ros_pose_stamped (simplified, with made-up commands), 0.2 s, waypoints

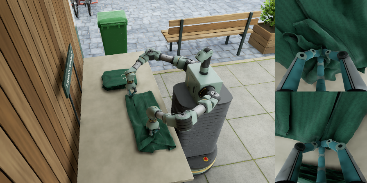R 565 -275 822, 0 0 -100, 98 -17 0, 0, tips 0 -9 144, 8 3 143, -3 4 142. L 468 214 828, 0 0 -100, -100 0 0, 0, tips 0 10 144, 5 -5 143, -5 -5 143. Base. Camera 700 1183 2117, -10 -75 -65, -99 17 -4
right_pose: {position: {x: 0.5652, y: -0.2748, z: 0.8217}, orientation: {x: 0.766, y: 0.642, z: -0.001, w: 0.002}}
right_gripper: {position: 0.0000}
right_thumb: {thumb_x: 0.0000, thumb_y: -0.0088, thumb_z: 0.1436}
right_index: {index_x: 0.0076, index_y: 0.0030, index_z: 0.1433}
right_middle: {middle_x: -0.0032, middle_y: 0.0038, middle_z: 0.1424}
left_pose: {position: {x: 0.4680, y: 0.2138, z: 0.8279}, orientation: {x: 0.708, y: -0.707, z: 0.001, w: 0.001}}
left_gripper: {position: 0.0004}
left_thumb: {thumb_x: 0.0000, thumb_y: 0.0102, thumb_z: 0.1444}
left_index: {index_x: 0.0048, index_y: -0.0053, index_z: 0.1431}
left_middle: {middle_x: -0.0053, middle_y: -0.0050, middle_z: 0.1431}
base: {forward: 0.0000, left: 0.0000, turn_left: 0.000}

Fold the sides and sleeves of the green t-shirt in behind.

right_pose: {position: {x: 0.5773, y: -0.2748, z: 0.8197}, orientation: {x: 0.766, y: 0.642, z: 0.002, w: 0.002}}
right_gripper: {position: 0.0203}
right_thumb: {thumb_x: 0.0000, thumb_y: 0.0106, thumb_z: 0.1307}
right_index: {index_x: -0.0185, index_y: -0.0104, index_z: 0.1214}
right_middle: {middle_x: 0.0193, middle_y: -0.0113, middle_z: 0.1210}
left_pose: {position: {x: 0.4668, y: 0.2146, z: 0.8263}, orientation: {x: 0.709, y: -0.705, z: 0.001, w: 0.001}}
left_gripper: {position: 0.0208}
left_thumb: {thumb_x: 0.0000, thumb_y: -0.0124, thumb_z: 0.1296}
left_index: {index_x: -0.0187, index_y: 0.0110, index_z: 0.1212}
left_middle: {middle_x: 0.0187, middle_y: 0.0111, middle_z: 0.1220}
base: {forward: 0.0001, left: 0.0000, turn_left: 0.000}
